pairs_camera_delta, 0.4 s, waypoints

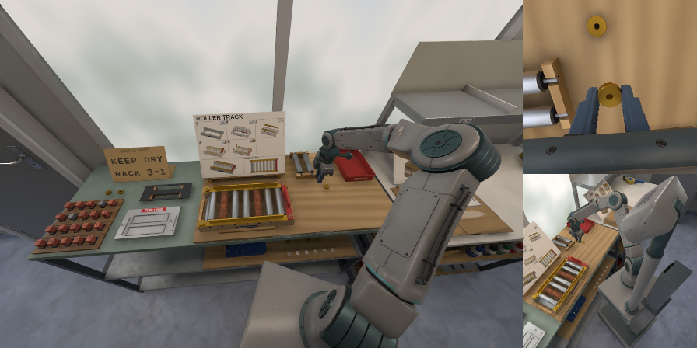R 270 19 821, -1 68 73, 5 73 -68, 23. Base. Head 18 48. Camera 731, 0 -67 -74

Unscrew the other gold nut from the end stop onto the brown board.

position x=+8 y=+37 z=+55 rotation rx=+0.3 ry=+15.1 rz=+15.5 grip=-4 | base forward=+0 left=+0 turn_left=+0.0
